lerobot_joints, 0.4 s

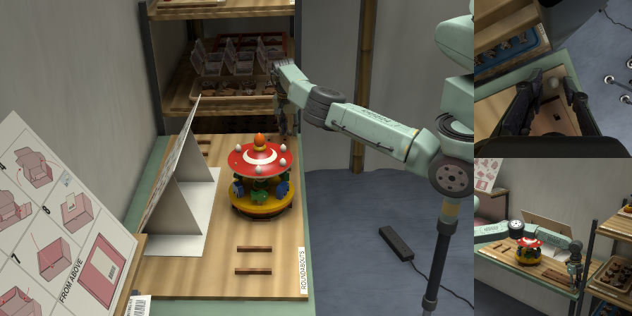R joints 51 99 108 50 66 75 -144, 373 -691 38, -12 -13 -98, -72 69 0, 32. Torso joints 608. Base. Camera 933 808 916, -20 -83 -53, -96 27 -6
{"j1.pos": 51.4, "j2.pos": 99.2, "j3.pos": 107.7, "j4.pos": 49.8, "j5.pos": 65.6, "j6.pos": 74.6, "j7.pos": -143.9, "grip.pos": 27, "t1.pos": 608.3, "forward.pos": 0.0, "left.pos": 0.0, "turn_left.pos": 0.0}

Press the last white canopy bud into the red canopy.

{"j1.pos": 51.4, "j2.pos": 99.2, "j3.pos": 107.7, "j4.pos": 49.7, "j5.pos": 65.6, "j6.pos": 74.7, "j7.pos": -143.8, "grip.pos": 8, "t1.pos": 608.3, "forward.pos": 0.0, "left.pos": 0.0, "turn_left.pos": 0.0}
